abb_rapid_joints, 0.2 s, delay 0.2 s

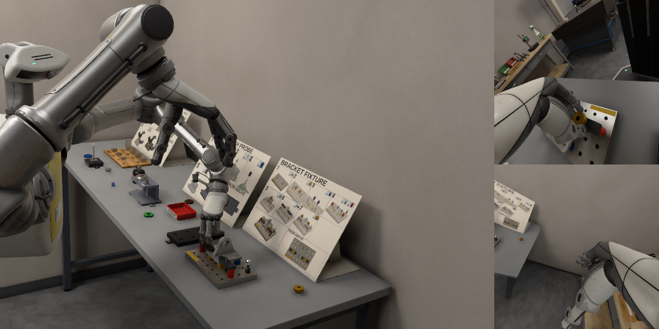R joints 15 109 34 103 -72 96 -153, 399 -396 541, 0 0 -100, 100 0 0, 104, tips 9 -10 133, 25 112 135, 7 113 135, -11 113 131. L joints 80 65 -92 106 129 -51 -74, 550 206 80, 1 0 -100, 34 94 0, 22, tips 15 -32 134, 26 -70 136, 7 -70 135, -11 -43 69. Torso joints 769. Base. Camera 276 -1263 815, 24 92 -31, 97 -23 7
T_ROB_R: MoveAbsJ [14.8,109.5,33.6,103.4,-72.2,95.6,-152.8], vmax, fine, tool0;
T_ROB_R: g_MoveTo 103.7;
T_ROB_R: Set_thumb [8.8,-10.0,133.1];
T_ROB_R: Set_index [24.9,112.3,134.9];
T_ROB_R: Set_middle [6.5,112.7,135.3];
T_ROB_R: Set_ring [-11.4,113.1,131.3];
T_ROB_L: MoveAbsJ [80.2,65.4,-92.1,106.2,128.8,-50.6,-74.2], vmax, fine, tool0;
T_ROB_L: g_MoveTo 22.4;
T_ROB_L: Set_thumb [15.5,-31.8,134.1];
T_ROB_L: Set_index [25.6,-70.2,135.8];
T_ROB_L: Set_middle [6.5,-70.5,135.1];
T_ROB_L: Set_ring [-10.8,-43.4,68.9];
Set_torso [768.6];
Set_base [0.0,0.0,0.0];

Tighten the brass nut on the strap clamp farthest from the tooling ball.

T_ROB_R: MoveAbsJ [15.0,109.1,33.9,103.7,-72.4,95.9,-152.6], vmax, fine, tool0;
T_ROB_R: Set_thumb [8.8,-9.9,133.1];
T_ROB_L: MoveAbsJ [80.7,52.3,-88.4,94.0,127.5,-84.0,-112.4], vmax, fine, tool0;
T_ROB_L: g_MoveTo 6.7;
T_ROB_L: Set_thumb [16.5,-46.4,129.0];
T_ROB_L: Set_index [24.7,-61.9,133.1];
T_ROB_L: Set_middle [6.4,-63.8,132.0];
T_ROB_L: Set_ring [-10.8,-43.4,65.1];
Set_torso [770.0];
Set_base [0.1,-0.1,0.0];
